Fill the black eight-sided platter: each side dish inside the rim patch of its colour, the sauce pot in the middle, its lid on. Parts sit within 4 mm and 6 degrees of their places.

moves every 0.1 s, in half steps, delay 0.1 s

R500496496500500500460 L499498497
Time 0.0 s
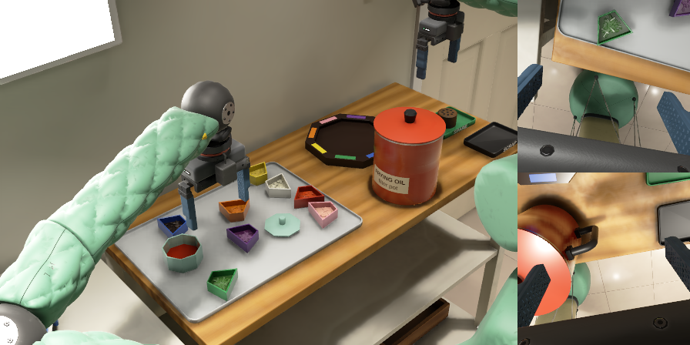C535 R596684614500600500575500566110e709655562 L472692495500600500575500566110e416656383

R487496499500500500460 L497494492
R468496504500502500460e463492521 L495488487
R440496509500504500470e439482531 L485478479
R414498514500506500500e417462532 L477470471
R398496511502506501500e403448531 L473464465
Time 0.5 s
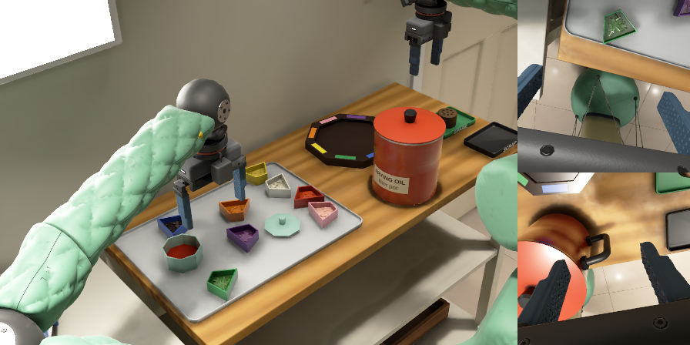C535 R587684616500600499576500565068e702653565 L470689492500600500575500566110e416656380

R395496508502506501500e399450529 L473460461
R402494500500508500500e403458524 L475458461
R407496494500508500500e405464521 L473458461
R414498488502508501500e412472518 L472460462
R417502480502508501500e418476515 L472458462
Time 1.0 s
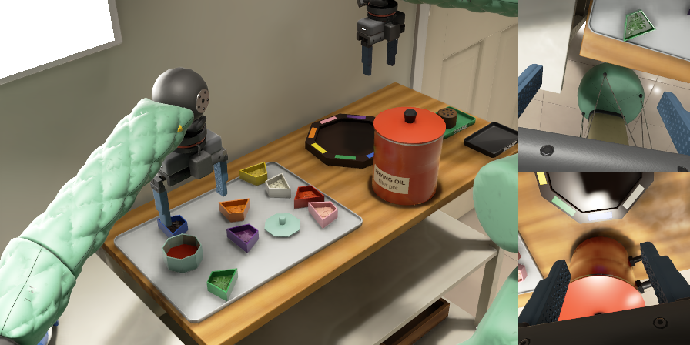C535 R560684617501600499580500559068e680641571 L463679483500600500575500566110e416655370

R422510474502508501500e425480514 L472460462
R430520466500506500500e432488513 L472464462
R437532458499506502500e439494511 L473474461
R444546453499508502500 L473488461
R449556446502508501500 L472494462
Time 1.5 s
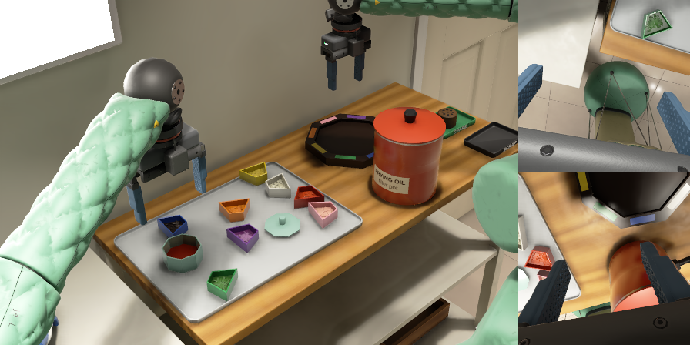C535 R540690609500600500584500554068e663636574 L455671473500600500575500566110e417654360

R454564439502508501500 L474496463
R461570434500506500500e456508512 L474498463
R467572428499506502500e459506509 L474498463
R473574419499508502500e461508510 L474496463
R479574411500508500500e461512510 L474496463
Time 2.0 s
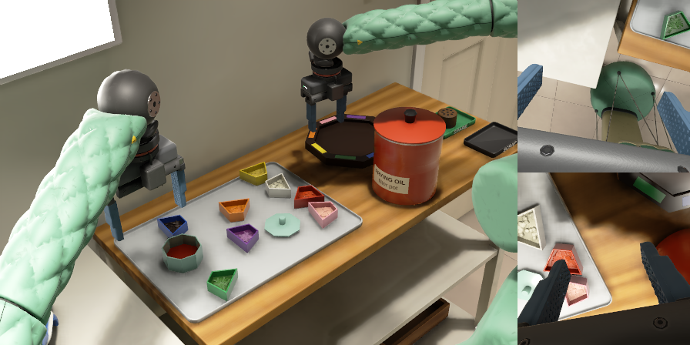C535 R529707594500600500587500548068e655637576 L448670464500600500575500566110e417659350

R485566407500506500500e462508508 L473498465
R492564401499506502500e465506507 L474498463
R498556397499508502500e465502505 L475496466
R503546399498506499500e466500503 L480496470
R504532419498504499500 L484498476
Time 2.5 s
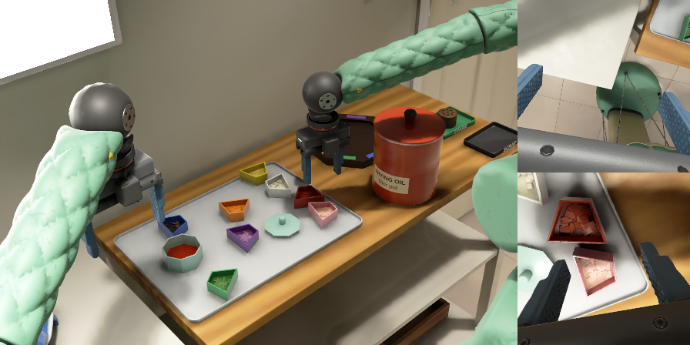C535 R525727565500600501591500541068e648637577 L440670454500600500575500566110e419663340

R504518443499504502500 L490498483
R506508470 L497496492
R505502489
L504496500
hold
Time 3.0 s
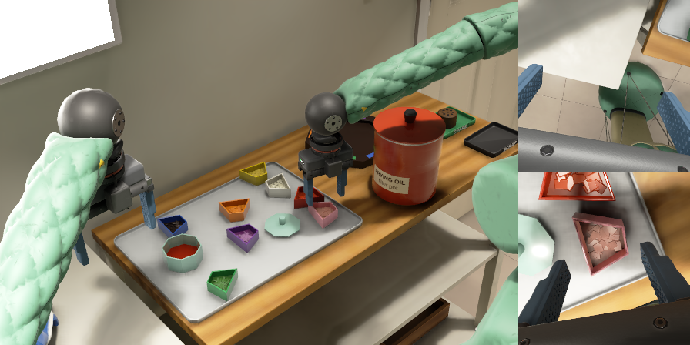C535 R526732555500600500592500540068e645637577 L437670451500600500575500566110e419665336

hold
hold
hold
R504494500 L506494500
hold
R504496500
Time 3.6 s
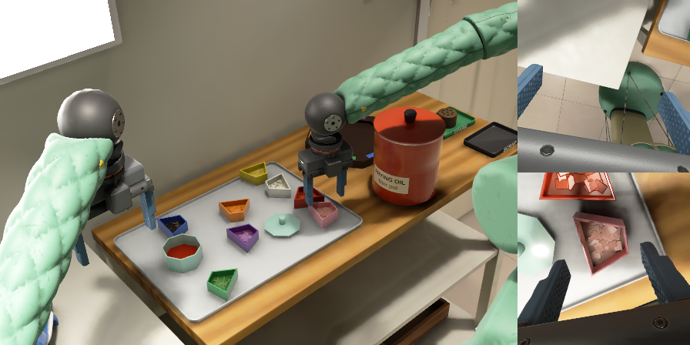C535 R526731555500600500592500540068e645637577 L437670450500600500575500566110e419665336

hold
L503496499
hold
R502510501 L504496500
R502524501500502500500
R502532501
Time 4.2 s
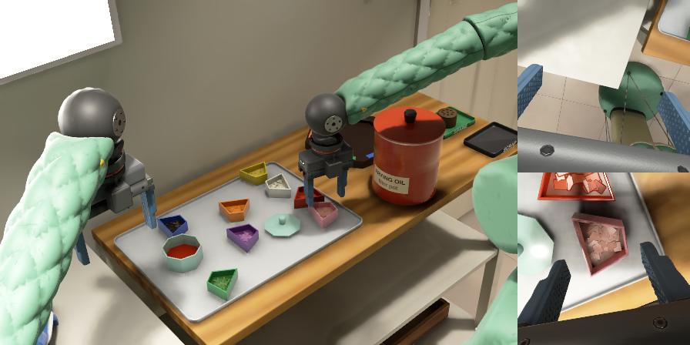C535 R526733555500600500592500539068e645637577 L438670450500600500575500566110e419665336

R504534502e481530514
R504528500e489538517
R503522499500500500500e489538517
R503514499e485528511
R502508501
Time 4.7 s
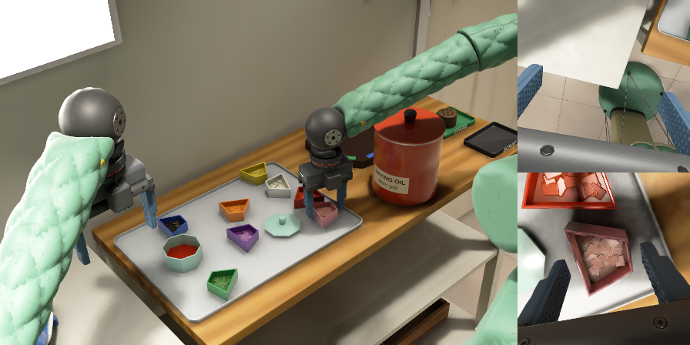C535 R526741555500600500592500539068e643644580 L438670450500600500575500566110e419664336

R502502501500500500500
hold
hold
R503496499500500500474
hold
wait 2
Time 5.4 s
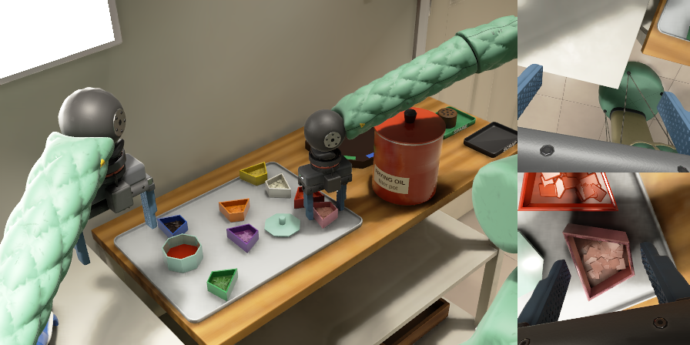C535 R526742555501600500592499539068e643645581 L438670450500600500575500566110e419664336

hold
hold
R504498500500500500493
R504498500500500500504
hold
R502498501
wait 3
R503488499
R503478497
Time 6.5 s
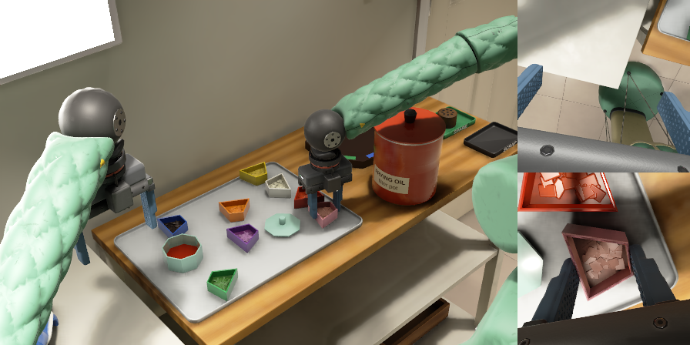C535 R526742555501600500592499539048e643646581 L438670450500600500575500566110e419664336

R503464499
R504456502500502500500
R506452518500508500500e507488494
R507452540500518500500e513488495
R514458571500530500500e520498498
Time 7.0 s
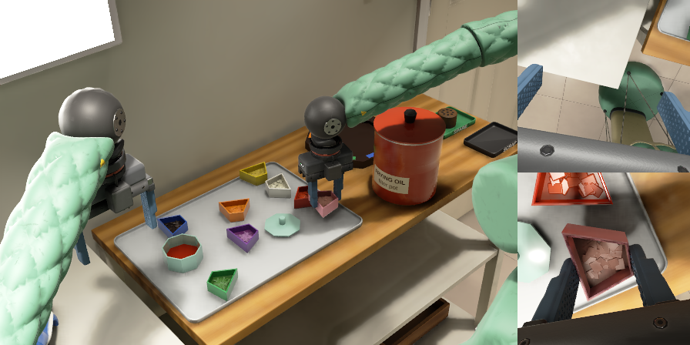C535 R526733556501600500593499536048e646643579 L438670450500600500575500566110e419665336

R518468596500542500500e524504499
R521480611500548500500e522506500
R520488617502550501500e515518506
R519496614502550501500e513542516
R521498615502552501500e506544516
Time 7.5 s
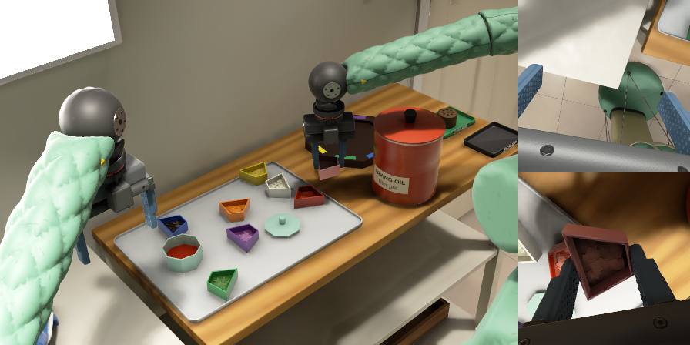C535 R530726582501600499600499499048e654643579 L438670451500600500575500566110e419664336

R522498618502552501500e498526510
R520496617502552501500e489512506
R521498615502552501500e482512507
R520500613502550501500e479530513
R519506614500550500500e475544518
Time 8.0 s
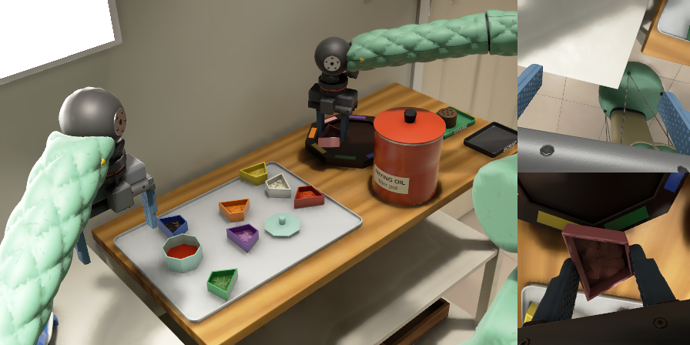C535 R535726613500600499588500452048e656650581 L438670451500600500575500566110e419665336

R520514617500550500500
R519518605503546499500
R515516593503542499500
R512510566502530501500
R508508542502520501500
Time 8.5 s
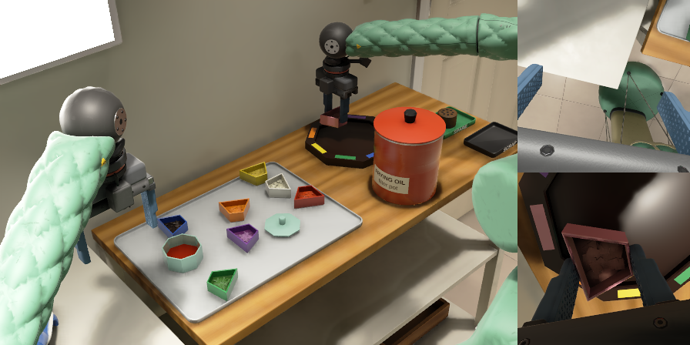C535 R540730643500600499559499419048e651657584 L438670451500600500575500566110e419665336

R503502519
hold
R501496498
hold
hold
hold
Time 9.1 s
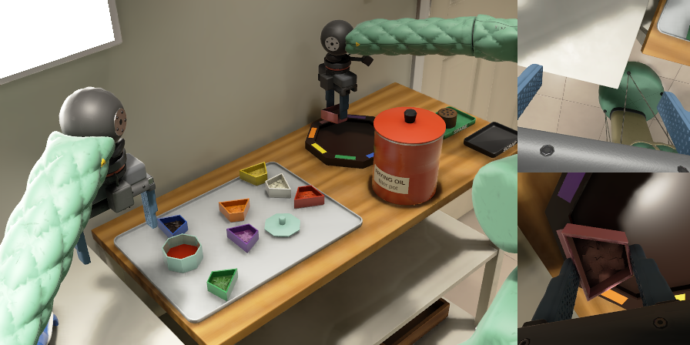C535 R541731649500600500551500414048e650658584 L438670451500600500575500566110e419665336

R501498498
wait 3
R502504496500502500500
R502514496
R501516498
R503512499502500501500
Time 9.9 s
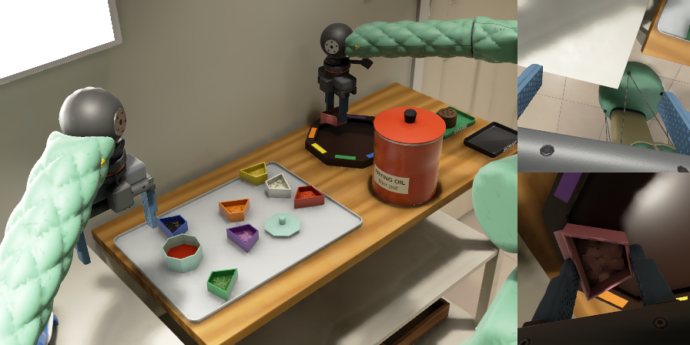C535 R541734648500600499551499414048e650659585 L438670451500600500575500566110e419665336

R503512499
R503516499e479506504
R501514498e479506504
R499508497
R501506498
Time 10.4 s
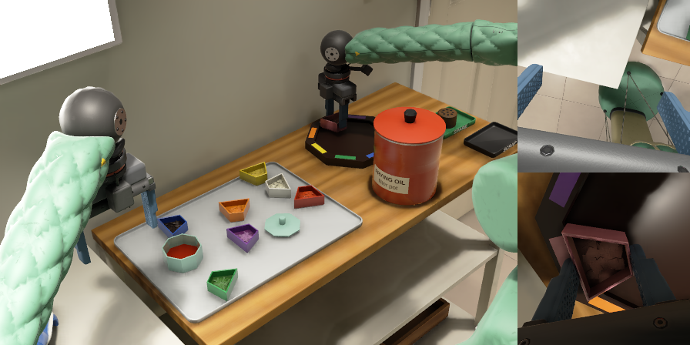C535 R541738649500600500551500414048e649660585 L438670451500600500575500566110e419664336

R503504499
R503500499
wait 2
R501498498500500500510
R502498496500500500505
hold
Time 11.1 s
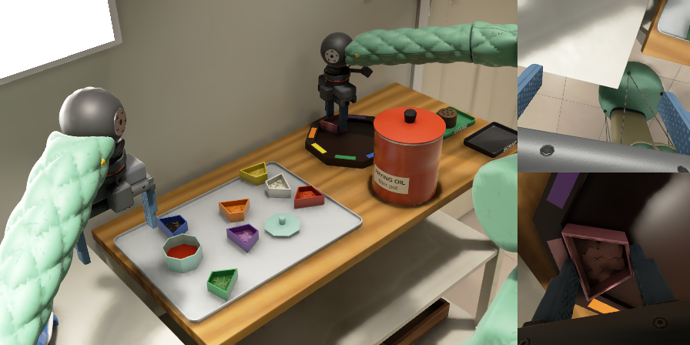C535 R541739649500600500551500414048e649661585 L438670451500600500575500566110e419664336

hold
hold
hold
R503492499
R503484499
R501472498
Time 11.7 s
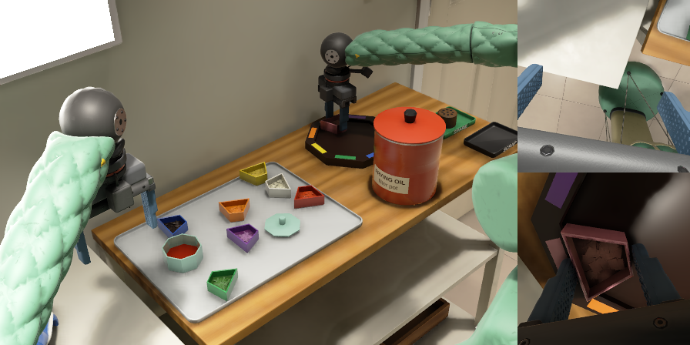C535 R541739648500600500551500414053e650661585 L438670451500600500575500566110e419664336

R501460498
R496460490
R484474476500504500500
R467486454500506500508
R450490429500508500500e460484498
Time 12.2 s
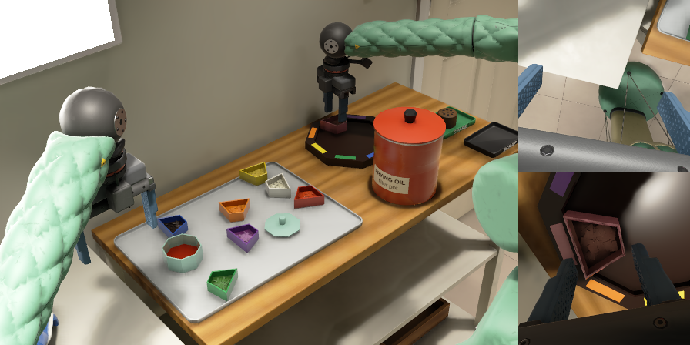C535 R539731646500600500550500413053e649658584 L438670450500600500575500566110e419664336

R436492410500510500500e451480497
R430492403500512500500e444482498
R430496403500512500500e440486499
R429496401500512500500e436488497
R432496404500512500500e434490496
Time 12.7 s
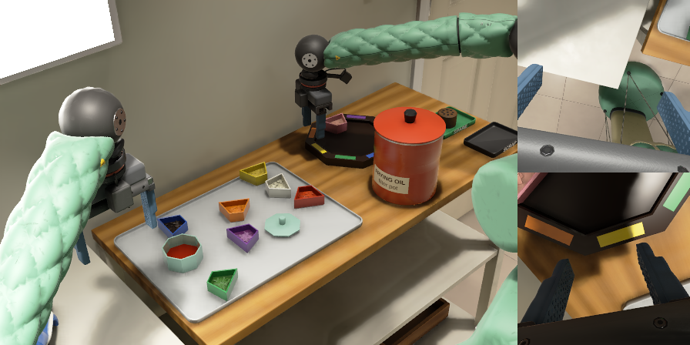C535 R522730623500600501541500409061e641652583 L438670450500600500575500566110e419664336

R428496403499512502500e429486494
R430498403499512502500e428486491
R431498402500512500500e422488489
R431498402500512500500e418490488
R430498403497512501500e419490486
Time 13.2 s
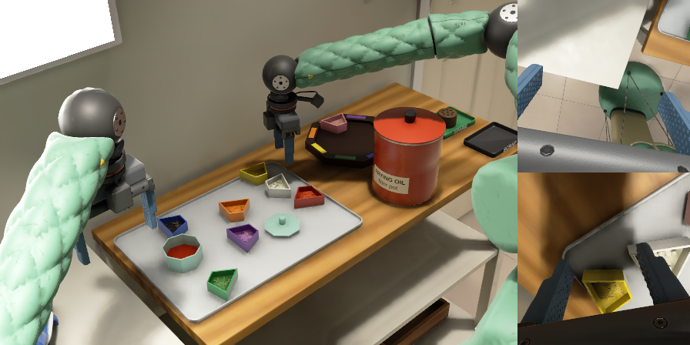C535 R502730597500600501531501405061e625646580 L437670450500600500575500566110e419665336

R430500403497512501500
R430502403500512500500
R435504408500512500500
R439506414499512502500e415496475
R452506432499508502500
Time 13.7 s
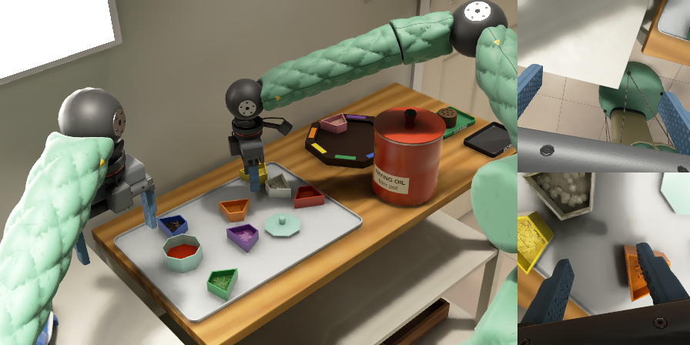C535 R483731571501600500519500402061e605642575 L437670450500600500575500566110e419664336

R468504452499506502500
R484502472
R496500490
hold
hold
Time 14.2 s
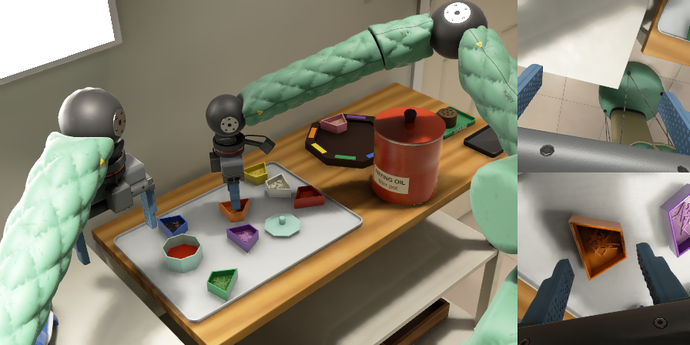C535 R474733560500600500514500401061e596641572 L438670450500600500575500566110e419664337

hold
hold
hold
R504496502
hold
hold
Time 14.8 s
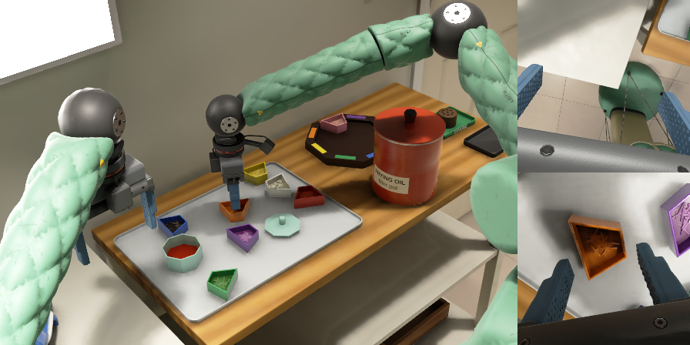C535 R474733560500600500515500401061e596641572 L437670450500600500575500566110e419664336

hold
R504508500
R506520502
R506528502
R504528502502500501500
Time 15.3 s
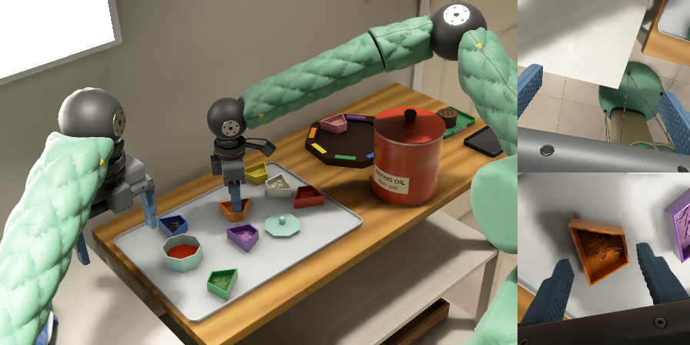C535 R475735560500600500515500401061e596642572 L438670450500600500575500566110e419664336

R503522499
R503516499
R503510499
R502506501
hold
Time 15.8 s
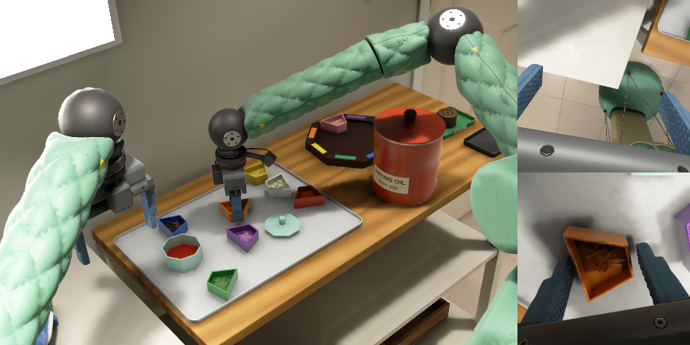C535 R475742560500600501515501401061e595644573 L438670450500600500575500566110e419664336

hold
R503496499500500500481
hold
hold
hold
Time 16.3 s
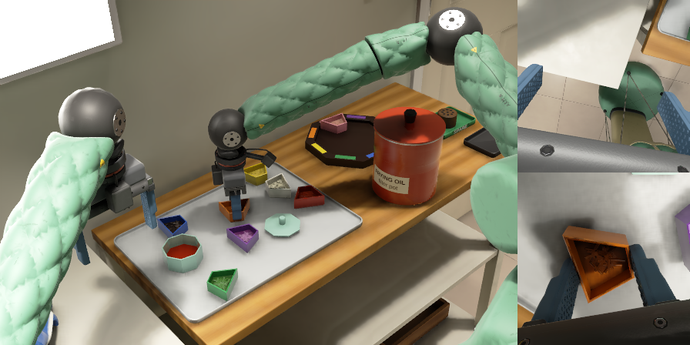C535 R475742560500600501515501401048e594645573 L438670450500600500575500566110e419664336

hold
R503498499500500500493
R503498499500500500504
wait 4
R504488500
R503478499
R503464499
R506454502500498500500e494488493
R515448515500492500500
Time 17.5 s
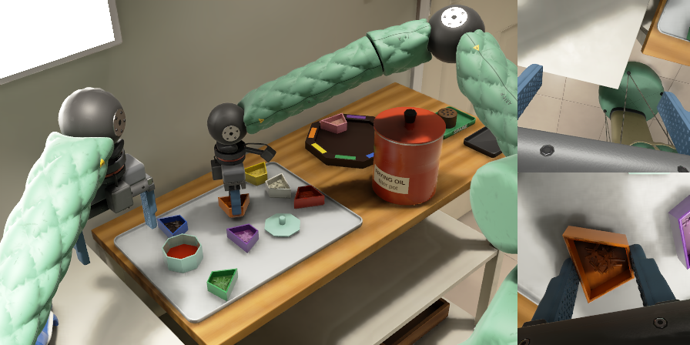C535 R475737560500600501515501401048e595643573 L437670450500600500575500566110e419664336

R527448533500486500500
R547458559500476500500
R562466580500466500500
R573478596500460500500e567524526
R575490596500458500500e562528524
